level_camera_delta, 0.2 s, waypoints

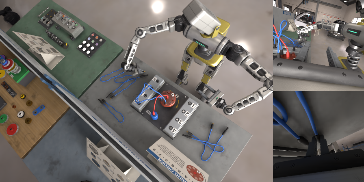R -196 1522 768, 54 83 11, -20 0 98, 11. L 255 1236 465, -67 -5 74, 74 1 67, 51. Base. Camera 1539, -15 92 35, 99 16 0

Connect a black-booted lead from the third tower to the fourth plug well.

R500470500500500500489 L500500500 B500500500
